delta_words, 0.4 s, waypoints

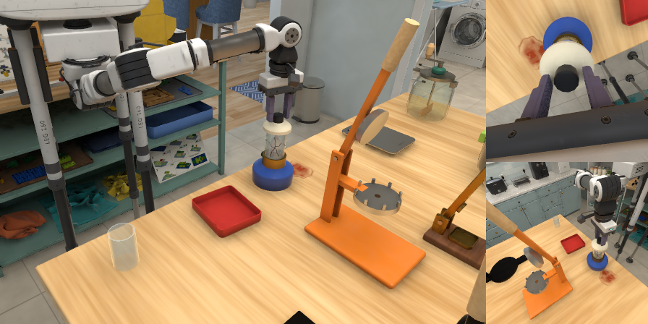R 115 451 976, 1 100 1, -88 2 -47, 42. Camera 1565, 2 53 85, 100 -4 0

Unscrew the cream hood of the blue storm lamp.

R near 1 cw 51 tipleft 1
